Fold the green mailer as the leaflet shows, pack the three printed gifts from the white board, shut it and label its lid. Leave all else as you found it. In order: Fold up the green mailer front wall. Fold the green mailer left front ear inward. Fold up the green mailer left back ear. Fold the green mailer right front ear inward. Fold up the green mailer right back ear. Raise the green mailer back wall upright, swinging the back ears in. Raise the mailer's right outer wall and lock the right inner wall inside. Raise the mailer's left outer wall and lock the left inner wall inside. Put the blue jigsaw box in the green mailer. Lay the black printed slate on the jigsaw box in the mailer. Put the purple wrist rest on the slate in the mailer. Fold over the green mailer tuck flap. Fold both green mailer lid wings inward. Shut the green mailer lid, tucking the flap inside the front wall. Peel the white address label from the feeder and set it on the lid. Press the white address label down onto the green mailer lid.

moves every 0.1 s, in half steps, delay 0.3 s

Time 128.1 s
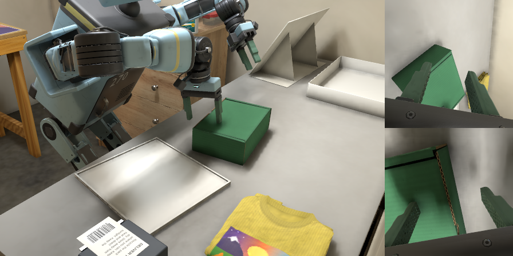C530 R513631490513599494412515545089e452564439 L554601536541571443528431434050e539563645

R500476500 L499510486504498519469
R501450492498502501460 L497518472507496537500
R510448453497500492460e466482488 L495522466509496543500
R516462414495500484460e443496470 L495520469508498544500
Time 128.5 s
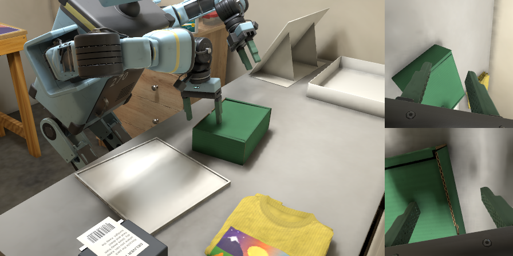C530 R513632490513599494412514545089e452564439 L554601536541571443528430434050e539563645

R518470397494500482460e437506465 L495518469508498544500
R518472397494500482471e439512468 L496518468509496543500
R516472397493500480500e439514471 L496518468509496543500
R510474396492500479500e434518471 L495518469506496542500
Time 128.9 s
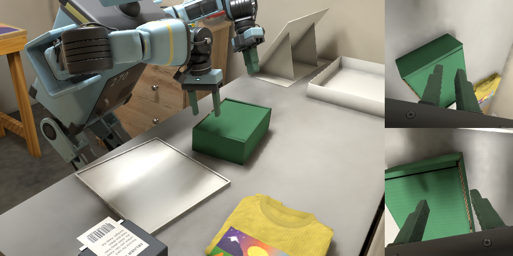C530 R514622480518598492413520544053e444561436 L554605530518584448549447431019e542564635

R489478401493500478500e421524471 L495518469506496542500
R466484406492500476500e404532471 L495516469508498544500
R444492417492498476500e387550471 L495514469508498544500
R433500433492498479500e387562479 L496514471507496540500
